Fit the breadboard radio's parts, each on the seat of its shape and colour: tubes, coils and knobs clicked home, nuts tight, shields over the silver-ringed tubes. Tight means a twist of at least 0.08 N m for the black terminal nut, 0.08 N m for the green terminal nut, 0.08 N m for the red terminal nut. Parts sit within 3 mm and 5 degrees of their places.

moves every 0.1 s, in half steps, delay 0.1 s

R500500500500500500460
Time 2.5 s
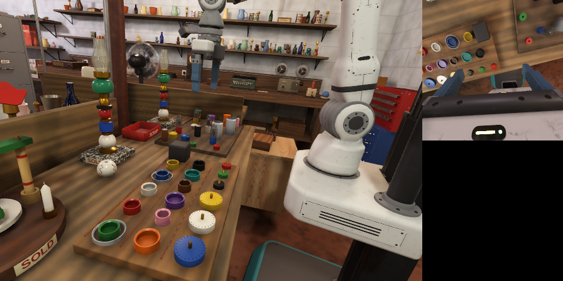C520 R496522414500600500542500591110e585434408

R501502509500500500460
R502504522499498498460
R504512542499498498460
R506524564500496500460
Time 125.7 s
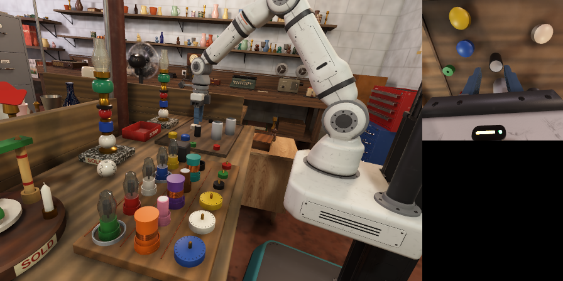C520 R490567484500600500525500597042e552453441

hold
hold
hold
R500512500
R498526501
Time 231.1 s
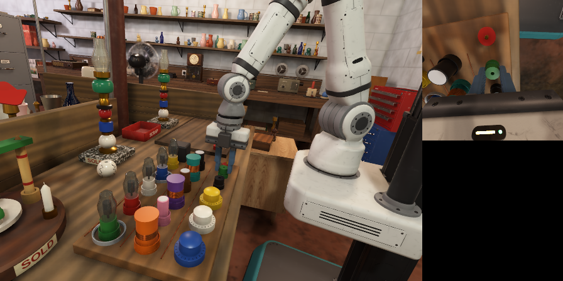C520 R513575388499600499591500460025e566440399

R499500503501606497500
R501500502501568497500
R501500502501526497500
hold
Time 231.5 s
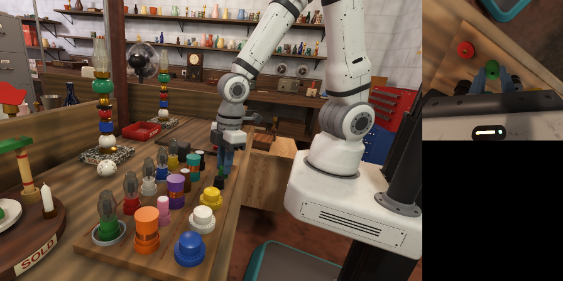C520 R513575389499600500544500410025e565440399

hold
R501500502502500499510
R501500502502500499509
hold
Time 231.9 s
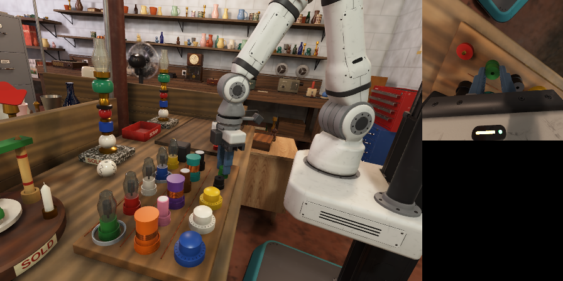C520 R513575389500600500542500409027e565440399

R500500500
R500500500499492498500
R500500500500454500500
R500500500500412500500
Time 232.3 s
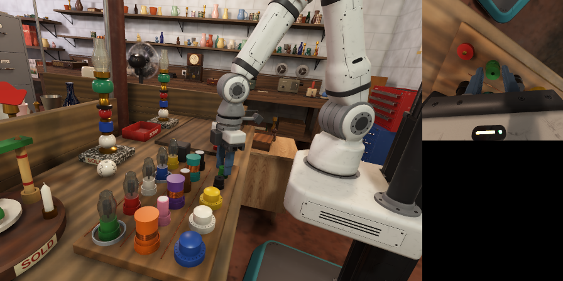C520 R513575389500600500544500410034e565440399

R500500500500390500500
R500500500499386498500
R500500500497386499500
R500500500498388501500
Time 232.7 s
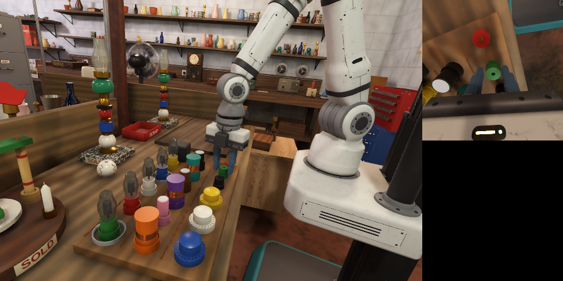C520 R513575389500600501592500462034e565440399

R500498500500388500500
R500498500500386500500
R500500500500386500500
R500500500500386500500
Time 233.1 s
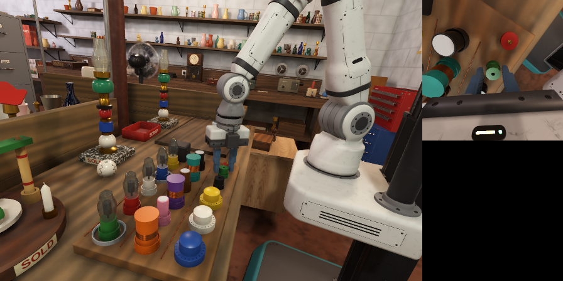C520 R513575389500600500591500542034e565440399

R500500500500386500500
R500500500499386498500
R500500500499388498500
R500500500498388501500
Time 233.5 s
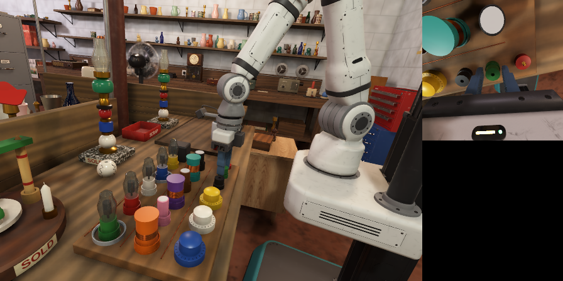C520 R513575389500600500530500595034e565440399

R500500500498386501500
R501500502500386500500
R500500500500386500500
R502500499500386500500
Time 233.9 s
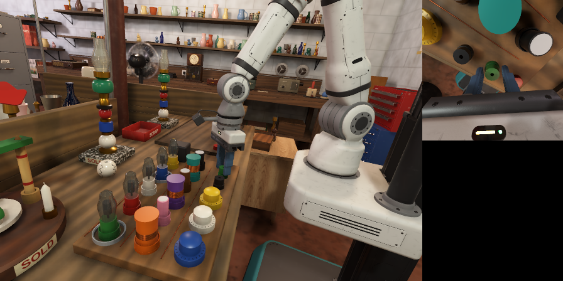C520 R513575389500600500451500587034e565440399

R502498499500386500500
R500498500500388500500
R500500500500388500500
R500500500500386500500
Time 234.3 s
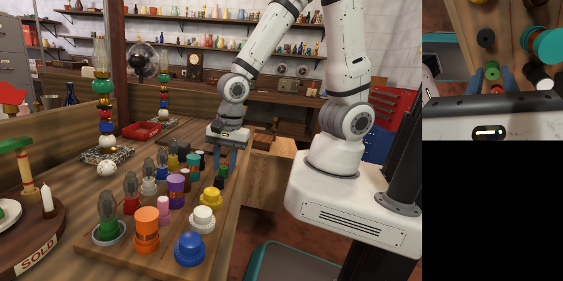C520 R513575389500600500403500522034e565440399

R500500500500386500500
R500500500498386501500
R500500500497386499500
R500500500500388500500
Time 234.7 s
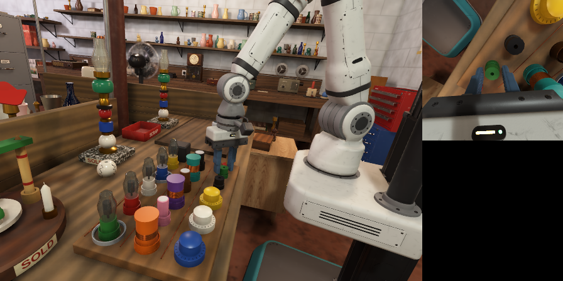C520 R513575389500600500418500443034e565440399

R500500500500388500500
R500500500500394500500
R500498500500432500500
R500498500500474500500
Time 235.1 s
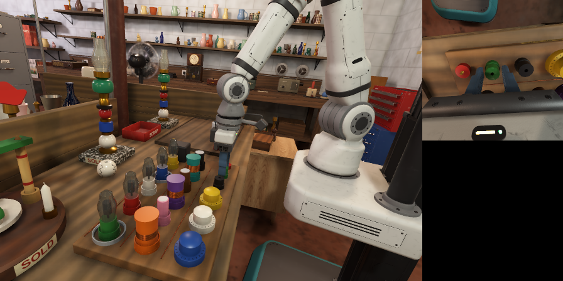C520 R513576389500600500484500401034e565440399

hold
R500500500500500500466
hold
R500500500
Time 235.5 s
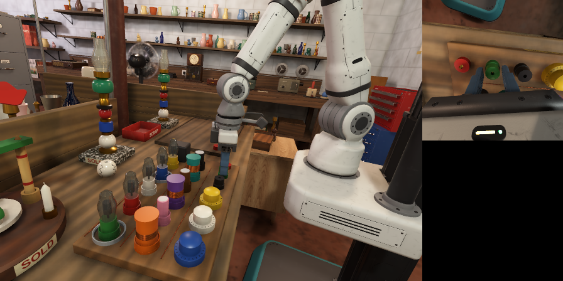C520 R513575389500600500496500400034e565440399

hold
R500500500500508500500
R500500500500546500500
R500500500500588500500
